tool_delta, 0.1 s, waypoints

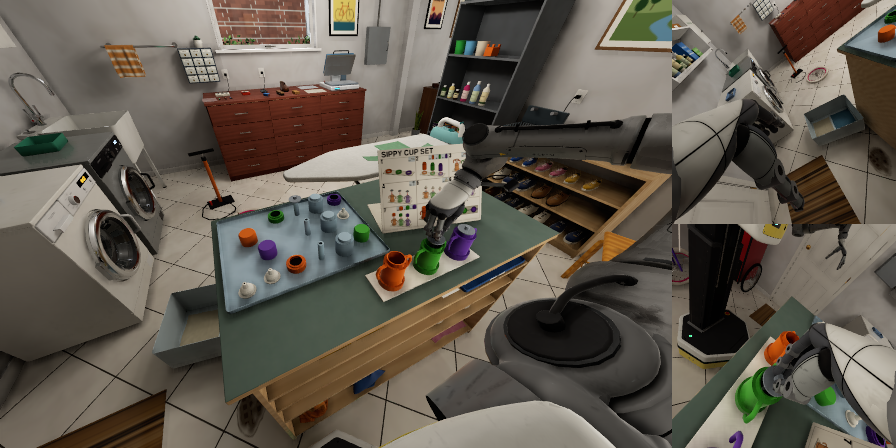R 288 430 466, 0 100 0, -87 0 -49, 4, tips 16 38 134, 26 58 136, 7 58 135, -11 47 60. L -636 326 8, 0 100 0, 46 0 -89, 104, tips 9 10 133, 25 -112 135, 6 -113 135, -11 -113 131. Base. Head -27 40. Camera 577, 0 65 76, 100 0 0

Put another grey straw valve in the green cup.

R500500504499499500496t500517494i497491496m499492496r500499500 L500500500500500500500 B500500500
